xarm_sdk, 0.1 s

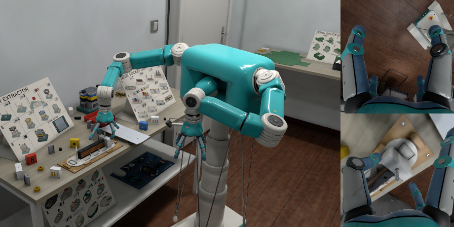R 498 -310 76, 6 2 -100, -24 97 0, 75, tips 0 -44 123, 93 0 112, 0 44 123, -96 0 109. L 439 224 218, 0 0 -100, 0 -100 0, 126, tips 0 73 123, 73 0 123, 0 -73 123, -73 0 123. Base. Camera 1304 1055 912, -61 -68 -41, -75 66 4
right.set_servo_cartesian([498.2, -310.1, 76.2, 179.7, 3.4, -166.4])
right.set_gripper_position(503)
right.move_thumb(0.0, -44.3, 123.3)
right.move_index(92.7, 0.0, 111.6)
right.move_middle(0.0, 43.7, 123.1)
right.move_ring(-96.1, 0.0, 108.8)
left.set_servo_cartesian([438.6, 223.7, 217.5, 180.0, 0.1, -0.1])
left.set_gripper_position(850)
left.move_thumb(0.0, 72.7, 123.1)
left.move_index(72.8, 0.0, 123.1)
left.move_middle(0.0, -72.8, 123.1)
left.move_ring(-72.8, 0.0, 123.1)
base.move(0.0, 0.0, 0.0)

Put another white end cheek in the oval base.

right.set_servo_cartesian([498.4, -309.4, 101.7, 179.7, 3.4, -166.4])
right.set_gripper_position(504)
right.move_index(95.4, 0.0, 108.8)
right.move_ring(-95.9, 0.0, 109.0)
left.set_servo_cartesian([438.5, 223.7, 217.6, 180.0, 0.1, -0.1])
base.move(-0.1, 0.0, 0.0)
